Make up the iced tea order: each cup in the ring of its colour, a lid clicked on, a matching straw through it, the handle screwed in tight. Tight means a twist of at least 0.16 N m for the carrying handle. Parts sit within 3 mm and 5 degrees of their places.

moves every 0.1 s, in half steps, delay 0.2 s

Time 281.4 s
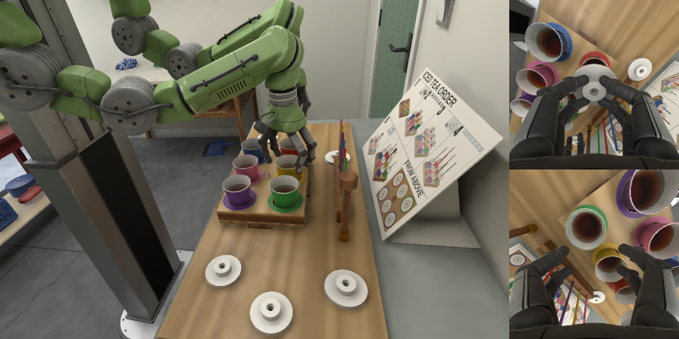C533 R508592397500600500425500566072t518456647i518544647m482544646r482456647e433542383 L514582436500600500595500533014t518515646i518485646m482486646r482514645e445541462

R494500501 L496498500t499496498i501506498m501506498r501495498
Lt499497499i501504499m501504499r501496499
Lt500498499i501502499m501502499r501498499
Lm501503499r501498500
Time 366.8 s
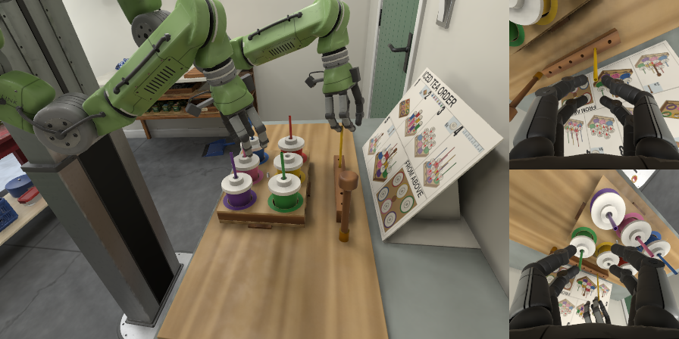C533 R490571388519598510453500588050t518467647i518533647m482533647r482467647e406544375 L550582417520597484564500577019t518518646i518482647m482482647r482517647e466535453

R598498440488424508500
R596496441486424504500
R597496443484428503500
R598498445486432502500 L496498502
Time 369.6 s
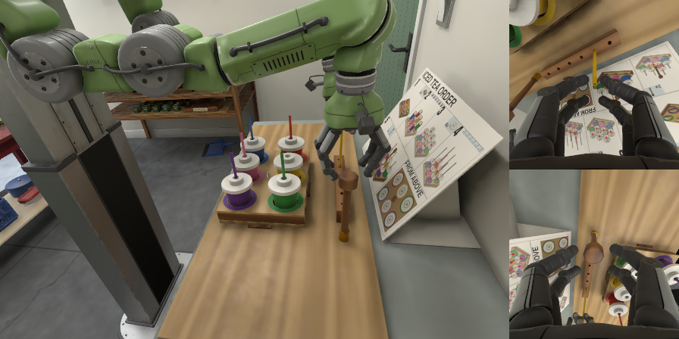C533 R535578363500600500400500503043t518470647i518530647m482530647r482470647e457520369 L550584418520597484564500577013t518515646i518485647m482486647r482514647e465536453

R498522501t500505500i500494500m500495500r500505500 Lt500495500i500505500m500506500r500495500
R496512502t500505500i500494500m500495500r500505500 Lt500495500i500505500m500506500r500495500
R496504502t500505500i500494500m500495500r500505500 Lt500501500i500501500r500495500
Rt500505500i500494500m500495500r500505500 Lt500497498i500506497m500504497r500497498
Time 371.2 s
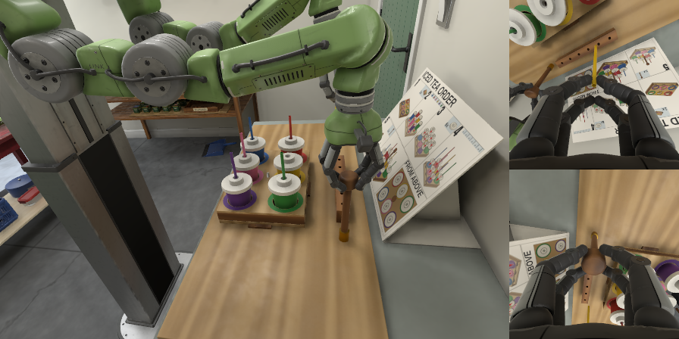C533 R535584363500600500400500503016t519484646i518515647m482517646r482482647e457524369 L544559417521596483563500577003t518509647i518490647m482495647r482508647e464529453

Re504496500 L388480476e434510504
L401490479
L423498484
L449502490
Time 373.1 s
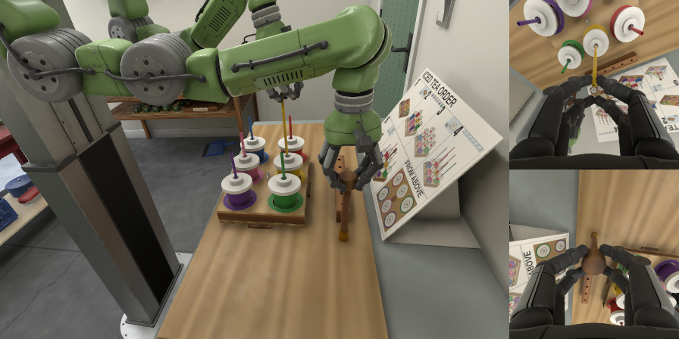C533 R535584363500600500400500503016t519484646i518515647m482518646r482482647e457523369 L511555409520597484564500577003t518509647i518490647m482495647r482508647e442532455

R498498501 L499530503
L499544503
L499554503
L500560504
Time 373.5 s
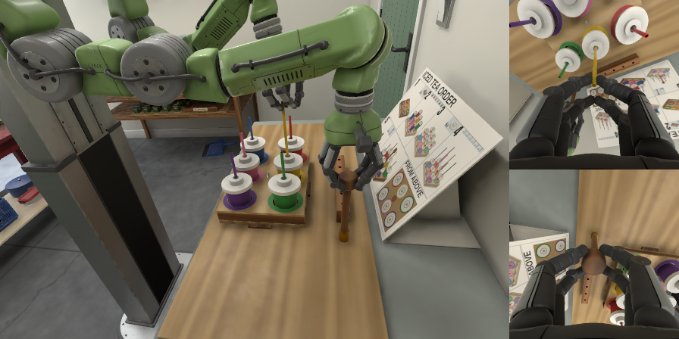C533 R535584363500600500400500503016t519484646i518515647m482518646r482482646e457523369 L512561410520597484564500577003t518509647i518490647m482495647r482508647e441535456

L500560504
L499554503
L499546503
L499532503
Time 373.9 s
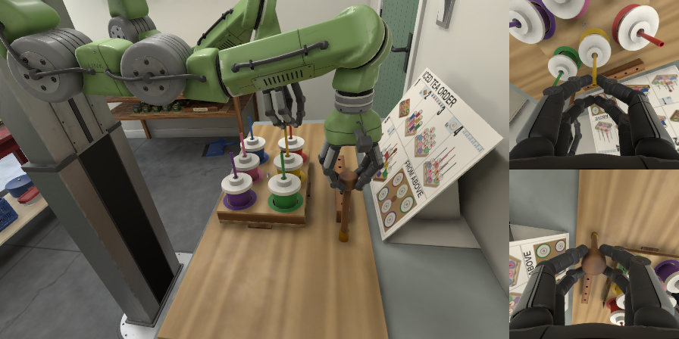C533 R535584363500600500400500503016t519484646i518515647m482518646r482482646e457523369 L512574410520597484564500577003t518509647i518490647m482495647r482508647e438541457

L496520502
L496508500
L497504499
L498500501
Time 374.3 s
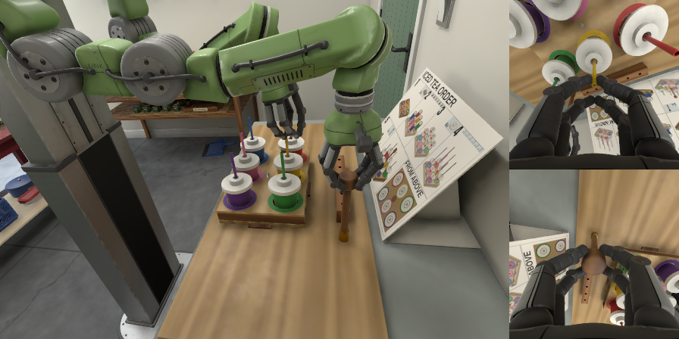C533 R535584363500600500400500503016t519484646i518515647m482518646r482482646e457523369 L512580410520597484564500577003t518509647i518490647m482495647r482508647e437544458

hold
hold
hold
R498488501t500505498i501492497m501492497r501509497 Lt500498499i500503499m500502499r500498499
R498474501500498500500t500509497i501487495m501486495r501514495 L498498501500498500500t500499500i500501500m500501500r500499500
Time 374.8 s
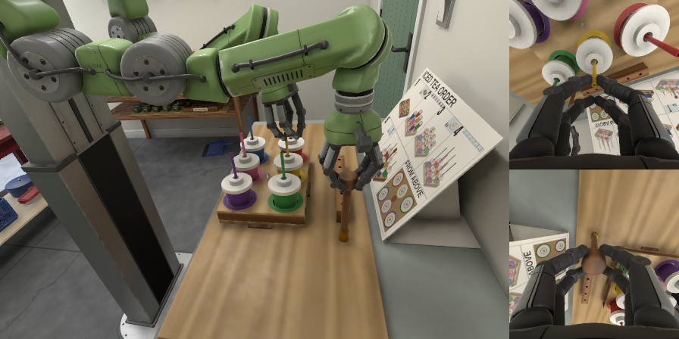C533 R535584363500600500400500503016t519484646i518515647m482518646r482482646e457523369 L512581410520597484564500577003t518509647i518490647m482495647r482508647e437544458

R496460502500494500500i501486494m501485495r501516494 Lt500501500i500499500m500499500r500501500
R495452502500490500500t499508497 Lt500502500i500498500m500498500r500502500
R495438504500480500500 Lt500502500i500498500m500497500r500503500
R496424506500470500500i501487495m501487495r501515494 Lt500503500i500497500m500497500r500503500
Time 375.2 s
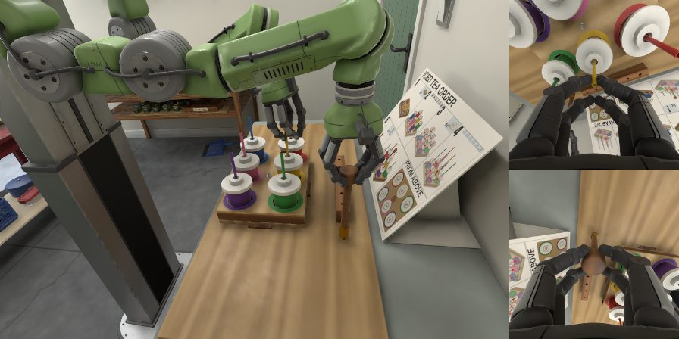C533 R535580363500600500400500501013t519486646i518514646m482516646r482483646e457521369 L512580410520597484563500578005t518510647i518489648m482494647r482508647e437544458

R492418517501458502500i501487495m501487495r501515494 Lt500507500i500493500m500489500r500508500
R488420527501450502500i501487495m501487495r501515494 Lt500505500i500494499m500491500
R485430540500444500500 L498496501i500496499
R481444550498440501500 L498490501
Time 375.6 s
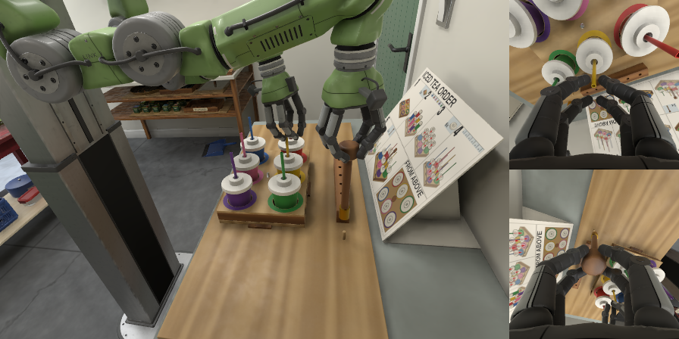C533 R534566364501600500402501480012t519486646i518514646m482516646r482483646e457514370 L512580410520597484563500578012t518514647i518486648m482490647r482512647e437544458

R475460562499438503500 L498476501
R470474569501436502500 L498466505
R466486575500432500500e476498530 L503460525503498501500
R460494577500430500500 L507462550504494505500i500501500e513486505
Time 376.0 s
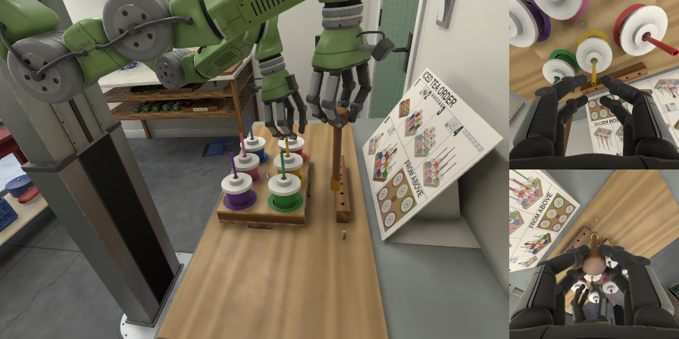C533 R531554374500600500419500441012t519486646i518514646m482516646r482483646e454507374 L512578410520597484563500578019t518517647i518482647m482483647r482517647e437543458

R451498577501426502500 L514468579506488508500
R442500570501424502500e461514524 L520478603508482512500
R430498564500424500500e452528520 L521484615511478515500e515482513
R417500559500424500500 L522490617513476518500
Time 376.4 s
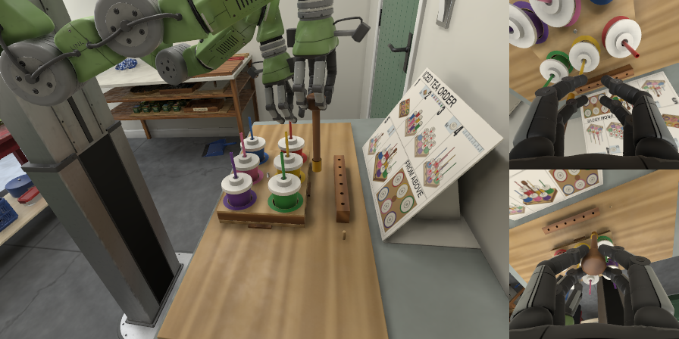C533 R523552390501600500459500409012t519486646i518514646m482516646r482483646e447506380 L514571420518598487559500580019t518517647i518482647m482483647r482517647e439540460

R404508554499424503500e432538511 L521492615511476519500e531456521
R400514550499426503500e435546507 L521492614509478516500
R419532539501440502500e444546501 L515496596508484512500
R445546525501458502500 L514498575506488508500
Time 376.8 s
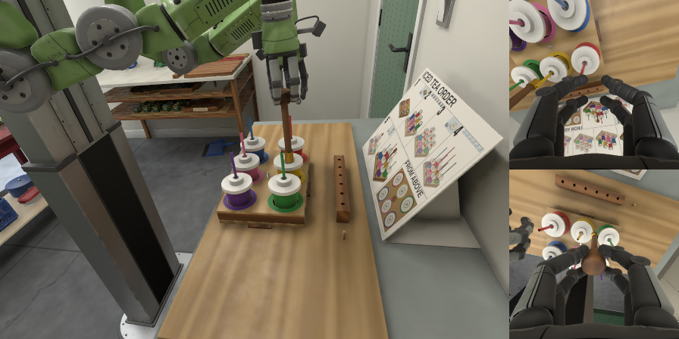C533 R506553403501600500514499401012t519486646i518514646m482516646r482483646e434513384 L519568445507600495545501589018t518517647i518483647m482483647r482517647e444534464

R472542511500476504500 L509498549
R488528503500486504500 L506498528503498501500
R497512499 L501498513
R497504499
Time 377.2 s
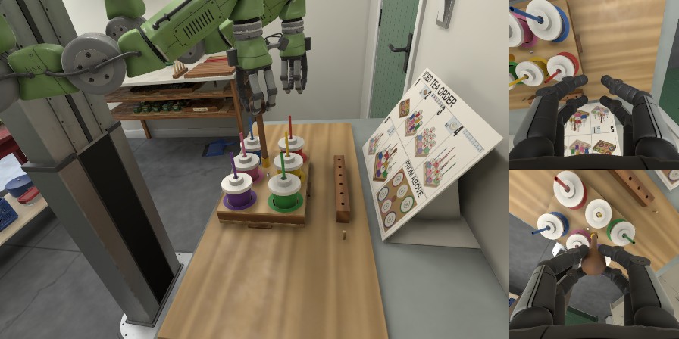C533 R494560409501600500546499411012t519486646i518514646m482516646r482483646e424521384 L522568462500600499537501593018t518517647i518483647m482483647r482518647e449530468

hold
L497498497
hold
hold
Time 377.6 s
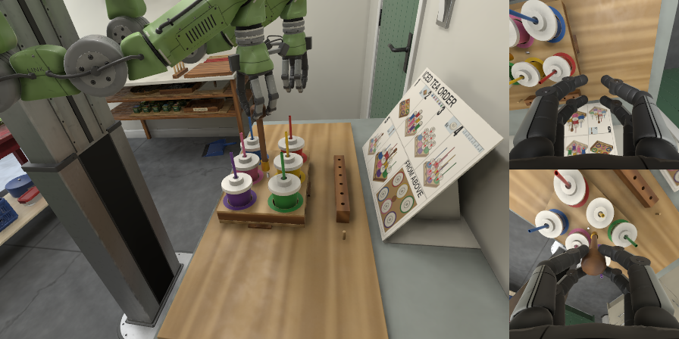C533 R494562409500600500549500413012t519486646i518514646m482516646r482483646e424522384 L522568464500600500537500593018t518517647i518483647m482483647r482518647e449530469

hold
hold
hold
hold
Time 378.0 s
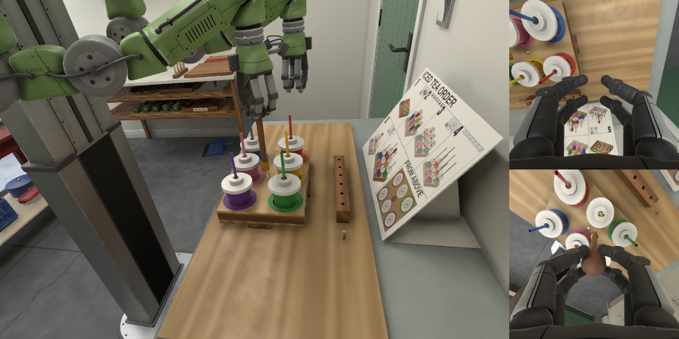C533 R494562409500600500548500412012t519486646i518514646m482516646r482483646e424522384 L522568464500600500537500593018t518517647i518483647m482483647r482518647e449530468

R497498497
hold
hold
Ri501488496m501486495r501515494
R498500501
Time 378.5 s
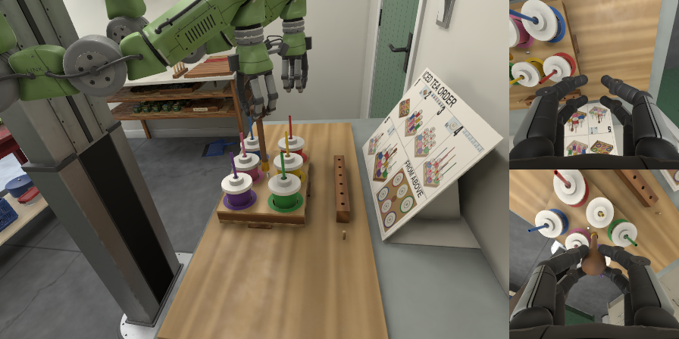C533 R494562409500600500548500412012t519486646i518514646m482516646r482483646e424522384 L522568463500600500537500593018t518517647i518483647m482483647r482518647e449530468

R499504507
R500508515i501487495m501486495r501515494
R502512523501500497500
R502518528
